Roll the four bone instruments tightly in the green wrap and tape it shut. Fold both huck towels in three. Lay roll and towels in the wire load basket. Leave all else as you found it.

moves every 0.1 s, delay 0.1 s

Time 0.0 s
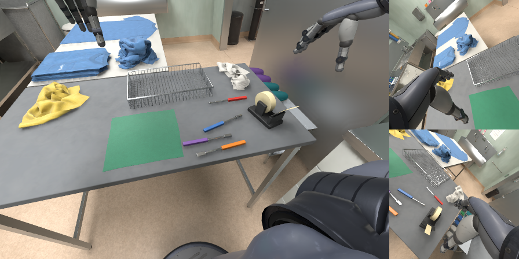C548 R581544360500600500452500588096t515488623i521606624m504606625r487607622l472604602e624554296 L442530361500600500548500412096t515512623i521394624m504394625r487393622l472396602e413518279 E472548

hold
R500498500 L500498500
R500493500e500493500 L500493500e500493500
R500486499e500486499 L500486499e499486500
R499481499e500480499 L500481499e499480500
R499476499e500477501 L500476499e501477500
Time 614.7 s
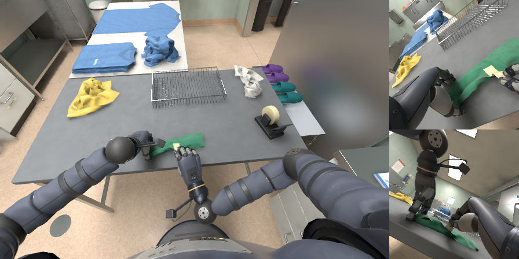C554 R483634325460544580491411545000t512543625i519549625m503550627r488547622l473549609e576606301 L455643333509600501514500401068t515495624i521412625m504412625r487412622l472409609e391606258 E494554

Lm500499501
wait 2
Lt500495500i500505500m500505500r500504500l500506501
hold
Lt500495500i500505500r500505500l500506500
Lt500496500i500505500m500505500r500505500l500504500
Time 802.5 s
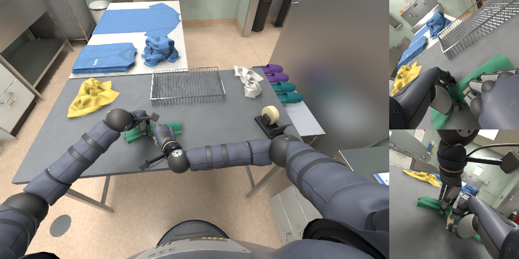C554 R460641346462584539473450582011t515535624i521561625m504561625r487562622l473564610e565600309 L447642359507600501510500401042t515484625i521427625m504429625r487431623l472432609e397606270 E494554

Rt500492502
hold
R500503500
Rt500491501
hold
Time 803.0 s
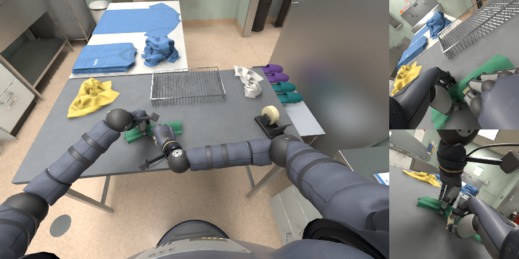C554 R460641346462584539473450582012t515535624i521561625m504561625r487562622l473564610e565600309 L447642359507600501510500401042t515484625i521427625m504429625r487431623l472432609e397606270 E494554

hold
Rt500491502
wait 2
R502499499t499491502
R505496499
R508492499
R510489499499500500500t499501499 L500500500
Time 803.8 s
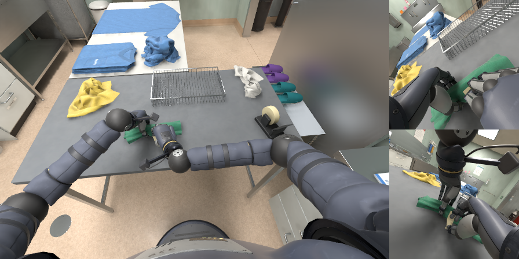C554 R461640345462584539473450582020t515526626i521561625m504561625r487562622l473564610e567600309 L447642358507600501510500401042t515484625i521427625m504429625r487431623l472432609e397606270 E494554

R512491501498501499500t500506498
R513493502498503498500t500507498
R514494503497503498500t500505499
R514494503497503498500e509492504
R514495503497503498500
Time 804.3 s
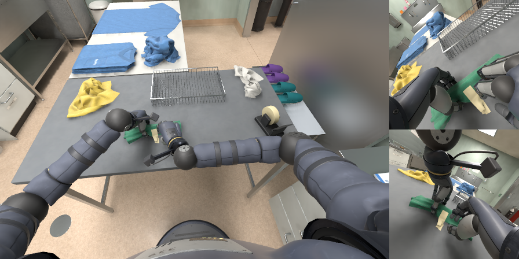C554 R468635346466587536475454585014t515532624i521561625m504561625r487562622l473564610e572597310 L447642358507600501510500401042t516484625i521427625m504429625r487431623l472432609e397606270 E494554

R512496502498503498500
R509497501498502499500
R507498501499502499500
R504498501499501499500
hold
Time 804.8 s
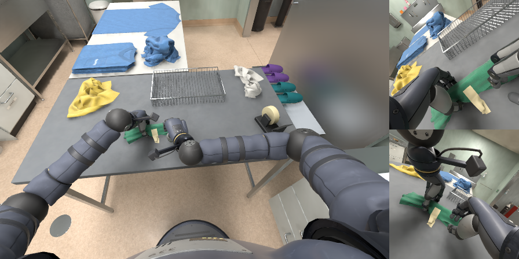C554 R473634347469589535478458588013t515533624i521561625m504561625r487562622l473564610e575595310 L447642358507600501510500401042t516484625i521427625m504429625r487431623l472432609e397606270 E494554

hold
hold
R501499503498501500500t500490500i500509500m500509500r500509500l500508500
R504498506496501499500t500482500i500518500m500518500r501513500l499515500
R507496509494502497500t500483500m500515500l500514500
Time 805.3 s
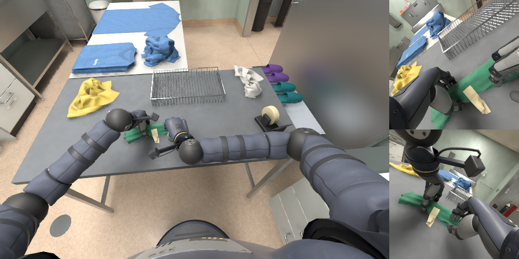C554 R474633348470590533478460589022t515528624i521566625m504566625r487566622l473568610e575594311 L447642358507600501510500401042t516484625i521427625m504429625r487431623l472432609e397606270 E494554

R508494511492503497500m500510500r500511500l500511499
R508494512491503497500
R508495512492502496500e501486509
R508496512492503496500e500486509
R507497512491503497500
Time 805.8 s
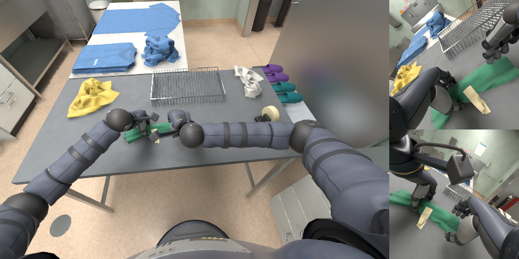C554 R478631353477595521480475595050t515514624i521579625m504579625r487580622l472582609e576588315 L447642358507600501510500401042t516484625i521427625m504429625r487431623l472432609e397606270 E494554

R505499512491502497500
R504500513492502497500
R502500512492502497500
R502501510493502497500
R501501508495501498500
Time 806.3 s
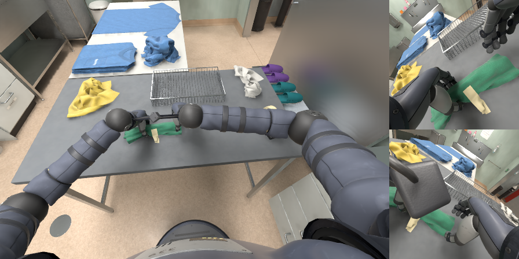C554 R481631359483598506484491598050t515514624i521579625m504579625r487580622l472582609e573583318 L447642358507600501510500401042t515484625i521427625m504429625r487431623l472432609e397606270 E494554

R501501506496501498500
hold
R500500501
hold
hold
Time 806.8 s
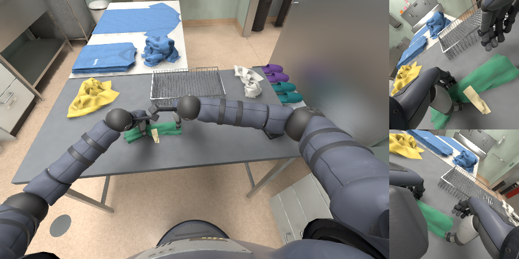C554 R481631361486599501485496599050t515514624i521579625m504579625r487580622l472582609e572583319 L447642358507600501510500401042t516484625i521427625m504429625r487431623l472432609e397606270 E494554

Lt500492499i500503500m500501500r500502499l500498500
Lt500498499i500497500m500496500r500495499l500493501
Lt500503500i500492500m500490500r501489499l501489500
Lt499506500i500490500m500489500r501488500l500486500
Lr500490500l500489499
hold
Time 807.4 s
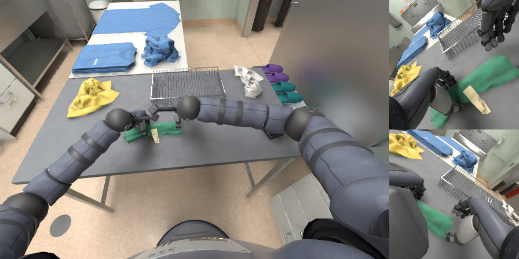C554 R481631361486599502485496599050t515514624i521579625m504579625r487580622l472582609e572583319 L447642358507600501510500401054t515488625i521419625m504419625r488420622l473418610e397606270 E494554

Lt500501500
hold
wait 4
L499496499500500499500
L498491499
L495486498500500498500
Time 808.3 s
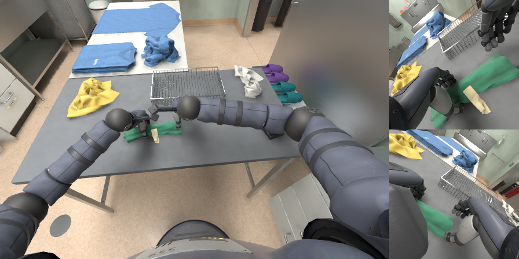C554 R481631361486599501485496599050t515514624i521579625m504579625r487580622l472582609e572583319 L447641358508600501510500401058t515490625i521417625m504417625r487416622l472414609e397605269 E494554

L493484497500499497500
L490486496500499497500
L487489496501498498500
L484491495501498498500
L483493494501498498500
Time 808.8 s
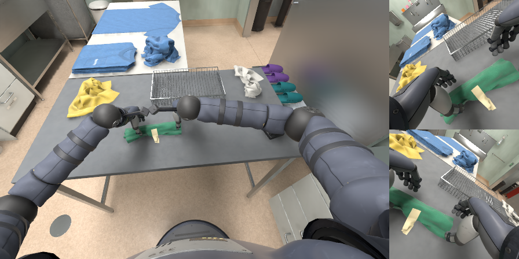C554 R481631361486599501485496599050t515514624i521579625m504579625r487580622l472582609e572583319 L442634357512599502513501401058t515490625i521417625m504417625r487416622l472414609e391602266 E494554

L482494494501498499500
L482495495e486491489
L483496495501499500500e486491489
L485498495501499500500
L489499496501499500500
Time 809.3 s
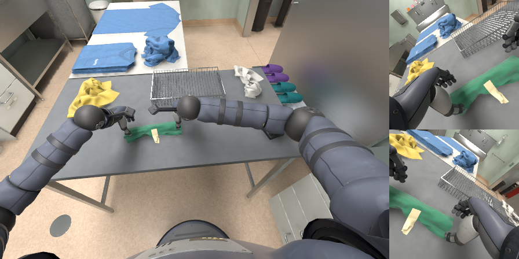C554 R482631361486599501485496599050t515514624i521579625m504579625r487580622l472582609e572583319 L432631354513599505515503401058t515490625i521417625m504417625r487416622l472414609e385599260 E494554

L492498497
L496499498
hold
hold
R500502502t500498500i500502500m500502500r500502500l500502500 L500503501t500497500i500501500m500501500r500502500l500502500
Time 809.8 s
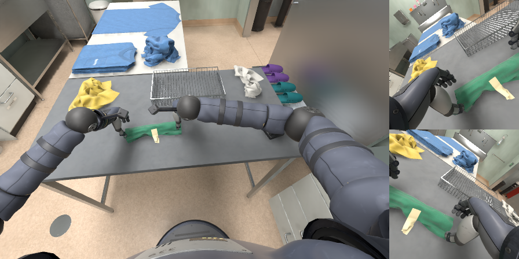C554 R481631361486599501485496599050t515514624i521579625m504579625r487580622l472582609e572583319 L429631353513599506516503401058t515490625i521417625m504417625r487416622l472414609e383598259 E494554

R500505503500501500500 L499505502t500494500i500503500m500502500
R500508505 L499508503500499500500t500498500i500501500m500501500
R500509506500501500500 L499510503t500495500i500504500m500502500
R500510506500502500500 L499511502t500502500i499500500m500501500
R500511504 L499511502500499500500
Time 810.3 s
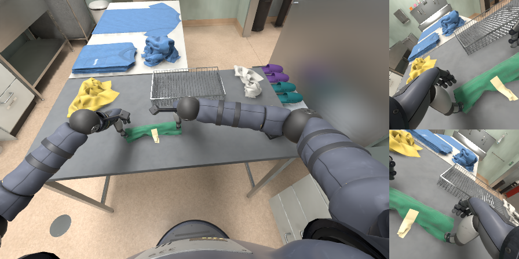C554 R481635364486599502487496599054t515512624i521581625m504581625r487581622l472584609e571584318 L429635354513599505517503401051t515485625i521420625m504419625r487418622l472416609e384599258 E494554

R500511502 L500511502i500499500
R501511501e500502499 L500511501
R501511501e499501500 L500510500
R500509501 L500509500
R500508500 L500507500
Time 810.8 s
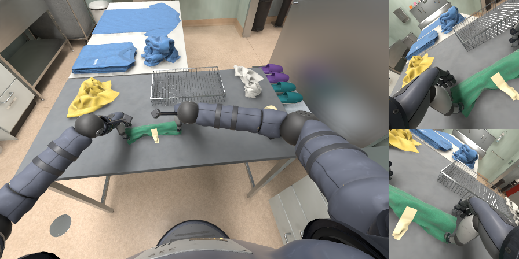C554 R481641365486599502487496599054t515512624i521581625m504581625r487581622l472584609e570586318 L429641355513599506518503402054t515488625i521419625m504419625r487418622l472416609e386601258 E494554

R500505499 L500505500
R500503499
R500501500
hold
hold
L500501500
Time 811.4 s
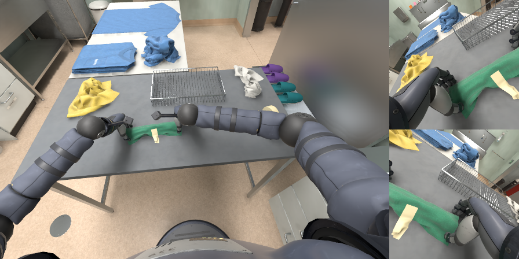C554 R482642365486599502487496599054t515512624i521581625m504581625r487581622l472584609e570587317 L429642355513599506518503402054t515488625i521419625m504419625r487418622l472416609e386602258 E494554

R499501500500501500500 L500502500
hold
R499502500
hold
R500503500t501500501 L500503500
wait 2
R500503500t501505500i500495500m500495500r500495500l500494500 Lt500495500i500505500m500505500r500505500l500506500
L501502500
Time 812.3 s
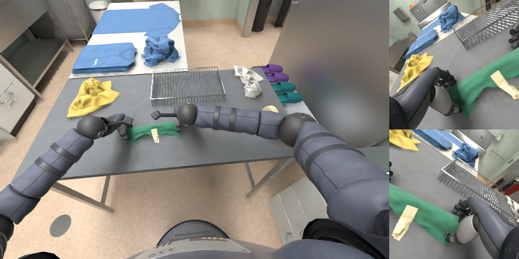C554 R481642365486599502488497599054t514512625i521581625m504581625r487581622l472584609e569587318 L429642355513599506518503402054t515488624i521419625m504419625r487418622l472417609e386602258 E494554

Ri500495500r500495500l500494500 L501502500501501500500i500505500m500505500r500505500l500506500
Rt501505500i500495500m500496500r500495500l500494500 Lt500495500i500505500m500505500r500505500l500506500
R500502501i500495500m500496500r500494500l500494500 Li500505500m500505500r500505500l500506500
Rt500505500i500496500m500496500r500494500l500494500 L500502501t500496500i500505500m500505500r500506500l500506500
Rt500505500i500496500m500496500r500494500l500495500 Lt500495500i500505500m500505500r500506500l500505500
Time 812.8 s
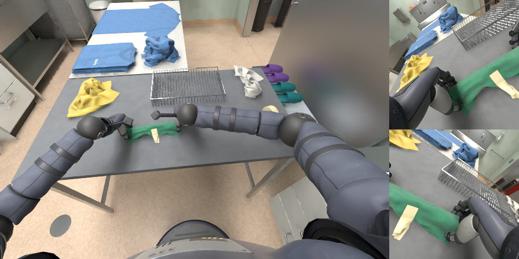C554 R481642365486599501488497599042t515516625i521572625m504573625r487572622l472573609e569587318 L429642355513599506517504401040t515482625i521427625m504428625r487427622l472427609e386602258 E494554

Rt500505499i500496500m500496500r500494500l500495500 Lt500495500i500505500m500505500r500506500l500505500
Rt500506499i500496500m500496500r500494500l500495500 L501502501t500495500i500505500m500505500r500506500l500505500
Rt500506500i500496500m500496500r500494500l500495500 Lt500495500i500505500m500505500r500506500l500505500
R500502500i500496500m500496500r500494500l500495500 Lt500495500i500506500m500505500r500506500l500505500
Rt500504500i500496500m500496500r500494500l500495500 Lt500494500i500506500m500506500r500506500l500505500
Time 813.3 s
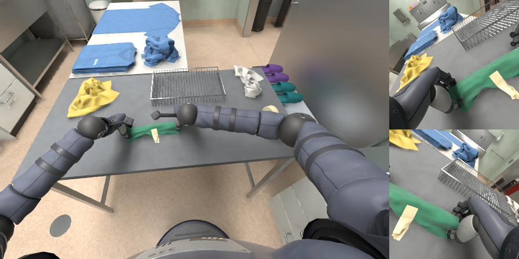C554 R481642365486599502488497599030t515523624i521567625m504568625r487563622l472565609e569587317 L429642355513599506517504401026t515476625i521435626m504435626r487436622l472435609e386602258 E494554

R500503500t500505500i500496500m500496500r500494500l500495500 Lt500494500i500506500m500506500r500506500l500505500
Rt500506500i500495500m500496500r500494500l501495500 L501503500t500494500i500506500m500506500r500506500l500505500
Ri500495500m500496500r500494500l501495500 Lt499494500i500506500m500506500r500506500l501505500
Rt500506500i500495500m500496500r500494500l500495500 L501502500t499494500i500507500m500505500r500506499l501505500
Rt500506500i500495500m500496500r500494499l500495500 Lt500494500i500507500m500505500r500506499l500505500
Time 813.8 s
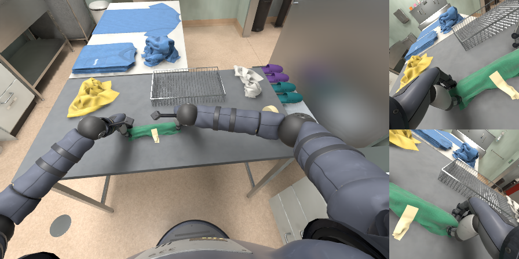C554 R481643365486599502488497599018t516528625i521560625m504561625r487554622l473557609e569587318 L429642355513599507517504402010t515468625i521443626m504444625r487445622l472443609e386602258 E494554

Rt499506500i500495500m500496500r500494499l500495500 L501503500t500493500i500508499m500505500r500506500l500505500
Rt499506500i500494500m500496501l500495500 Lt500492500i500509498m500505500r500505500l500505500
Rt499507500i500494500m500496501l500495500 Lt500491499m500506500l500504500
Rt500507499i500493499m500495500 L501503500t501492498i499506498m500502499
R499504500t500507499i500493498m500495500 Lt501487496i499508497m500504498
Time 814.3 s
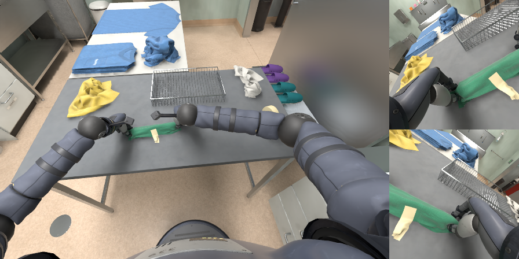C554 R481642365486599502488496599003t515536625i521554626m504555625r487547621l472550609e569587318 L430642355513599507517505402001t515465626i522449626m504449627r487453621l472450609e386602258 E494554

Rt500507499i500494498m500495500 Lt501483494i498510496m500504497
R500503499t500502499m500496500 L500502499
Ri500498499m500496500
Rt500507498i499496499m500500499 L500502500m501505498
Rt501512497i499494498m500500499 L500503500
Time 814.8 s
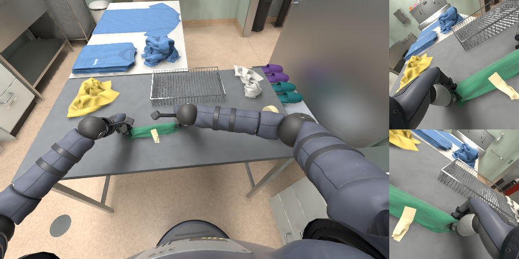C554 R481642365486599502488496599000t515537625i521552626m504549625r487547621l472549609e569587317 L430642355513599506517504402000t514464625i521448626m503449626r487453621l472451609e386602258 E494554

Rt501514496i499492497m500500499
hold
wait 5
Rt502519493i499487495m500497499 Lt503477492i499514494m500506497
Rt503528488i498483493m501494498 Lt504468487i498519492m501509496
Rt504529486i498482492m501494497 Lt504467485i497520491m501509495
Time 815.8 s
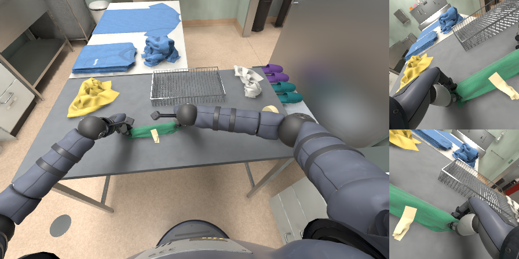C554 R481643365485599502488496599000t515541624i521553626m504548624r487547621l472549609e569587317 L430642355513599507517504402000t515464625i522449626m503449626r487453621l472451609e386602258 E494554

Ri499480492 L500502500t504467485
Lm501510495
Li496519491
hold
Rt504526488
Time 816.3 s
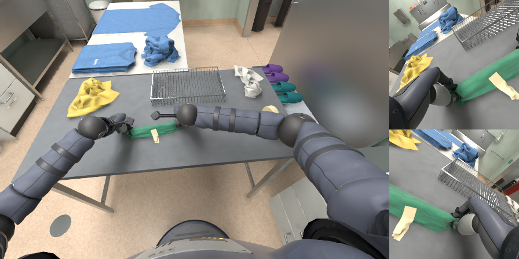C554 R481643365486599502488496599000t514543623i524553627m505547623r487547621l472549609e569587317 L430642355513599506517504402000t515463625i523449626m505449626r487453621l472451609e386602258 E494554

hold
hold
Rm500495498
Rt504526487i495480491
hold
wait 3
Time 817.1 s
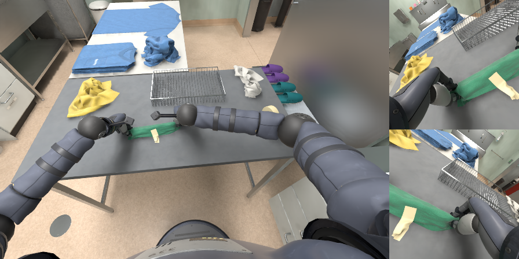C554 R481643365486599502488496599000t515544623i525553627m505547624r487547621l472549609e569587317 L430642355513599507517504402000t515463625i522449626m506449626r487453621l472451609e386602258 E494554

R500501500 L501502500
R500500499501499500500 L501501499501500500500
R500498499502499500500 L501500499
R500497499502500500500m500494497 L501498499502500500500m499510495
R500496499502500500500 L501497499502500500500
R500495498502500500500t503519492i495484494m500496498 L500496498502500500500t503474490i497516493m499508496
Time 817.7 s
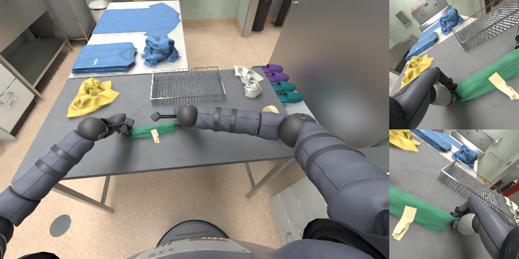C554 R481642364486599505488494599000t514545623i525553626m504547624r487547621l472549609e570587317 L430642354513599509517507402000t515463625i522449626m504450626r487453621l472451609e386602256 E494554

R500495498503500501500t502511496i495488495m500499499 L500496499503500501500t502482494i498511496m501505498
R500496499503500501500 L500496499
R500496499502499500500m500497499 L500496499502499500500
R500496499502500500500 L500496499502499500500
R500496499502500500500 L500497499502500501500m500506497
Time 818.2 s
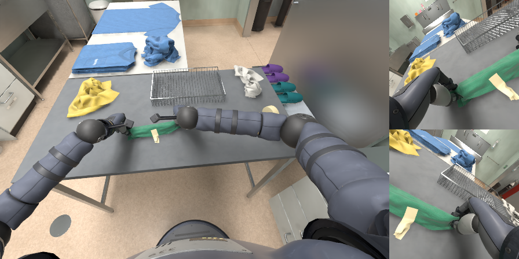C554 R481639364485598509487489599000t512545623i521554627m504549625r487547621l472549609e570587317 L430640354512598513518511402000t514463625i522449626m504449626r487453621l472451609e386602255 E494554

R501497499502500500500 L500497498502500501500
R501497499502500500500 L500497498502500500500t502481493i498512495
R500498499t504514495i499485495 Lt503478492i498514495m501507497
Rt505517493i498484494m501495497 L501499500t503475490i497515494m501507496
R500499500t505519492i498482493m501494497 Lt503472489i497517493m501508496
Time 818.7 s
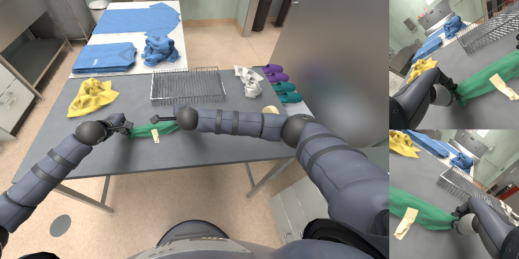C554 R481638364485598511487487598000t513545623i522554627m504549625r487547621l472549609e571587317 L430639354512598515518513402000t514463625i522449626m504450626r487453621l472451609e385602254 E494554

Rt505522490i497481492m501494497 Lt504470487i498518492m500509495
Rt505525488i497480491m501493496 L500499500t506467485i502520491
Rt504525487m501493496 Lm501510495
hold
Ri495480491 Lm502509495
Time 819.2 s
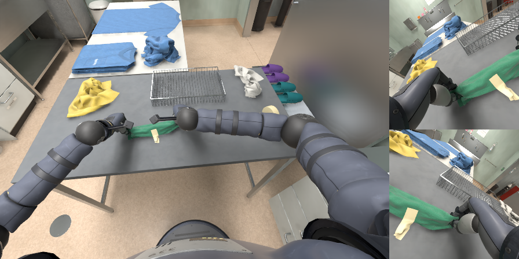C554 R481638364485598511487487598000t513547623i523553626m504549625r487547621l472549609e571587317 L430639354512598515518513402000t514462625i521449626m504450626r487453621l472451609e385602254 E494554

hold
hold
Rt505524488
hold
hold
R500499500501500500500 L500499499
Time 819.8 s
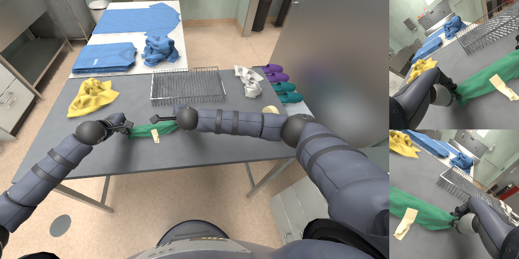C554 R481638364485598511487487598000t514547623i525553626m505549625r487547621l472549609e571587317 L430639354512598515518513402000t514462625i521449626m504450626r487453621l472451609e385602254 E494554

R501498500 L500498499501500500500
R501497499501500501500 L500497499502500500500
R501496499502500501500 L500496499502500501500
R501496499503500501500 L499496499502500501500
R501497498 L499496499502500500500
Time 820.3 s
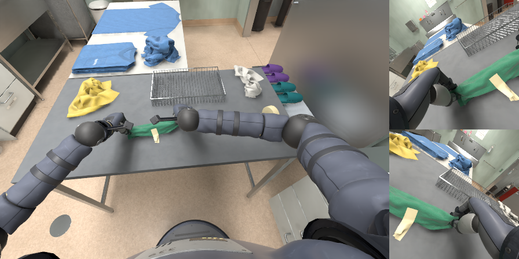C554 R481637364484598515488483598000t514547623i525553626m505549625r487547621l472549609e572588316 L430637353511598518517516403000t514462625i521449626m504450626r487453621l472451609e385602253 E494554

R501497498502500500500 L499496499502500500500
R501496499502500500500 L499496499502501501500
R501496499502500501500 L499496499502501501500
R501496500502500501500 L500496499502500500500
R501497500 L500497499502500500500
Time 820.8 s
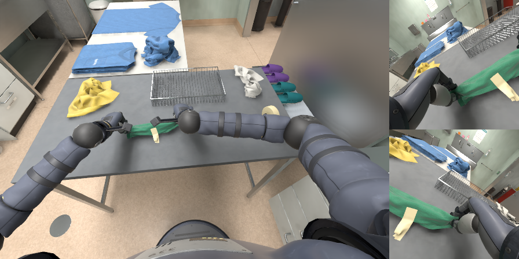C554 R482635363483597518488480597000t514547623i525553626m505549625r487547621l472549609e573588316 L429635353510597522517520403000t514462625i521449626m504450626r487453621l472451609e384602251 E494554

R501498500501500500500 L500498499
hold
hold
hold
R500498498501500500500 L500499498501500500500
R500498497502500500500 L500498497502499500500
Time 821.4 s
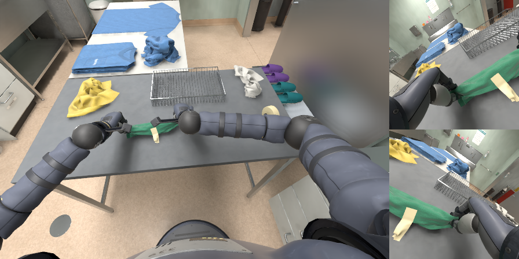C554 R482635363483597519488479597000t514547623i525553626m505549625r487547621l472549609e573588316 L429635353510597523517521404000t514462625i521449626m504450626r487453621l472451609e384602250 E494554

R501497496502500500500 L500497496502499501500
R501496495503500500500 L501496495503500501500
R501496494503500500500 L500496495503500501500
R501497495503500501500e501499500 L500497495503500500500
R500497495503500501500 L500497496503500500500
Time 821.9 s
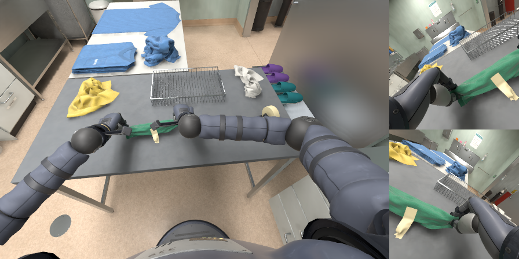C554 R482633361483596524488474596000t514547623i525553626m505549625r487547621l472549609e574588315 L429633351509596527517526405000t514462625i521449626m504450626r487453621l472451609e383602247 E494554

R500497496503500500500 L500497496503500501500
R501497496503500500500 L501497495503500501500
R501497495503500501500 L501497495503500500500
R501498495503500501500 L500497495504500500500
R501498495503500500500 L500498495504500501500
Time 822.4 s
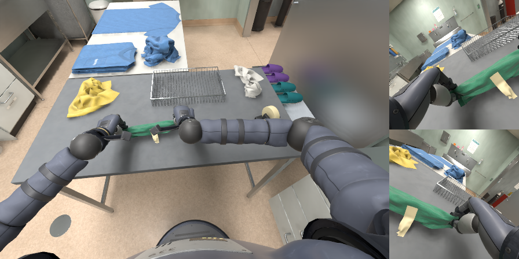C554 R482632359482594529488469594000t514547623i525553626m505549625r487547621l472549609e575589315 L430632349508594532517531406000t514462625i521449626m504450626r487453621l472451609e383602244 E494554

R500498495504500500500 L501498495503500501500
R500498495503500500500 L501498495503500501500
R501498495503500501500 L501498495503500500500
R501499495503500501500 L501499495503500500500
R501499495503500500500 L500499495503500501500
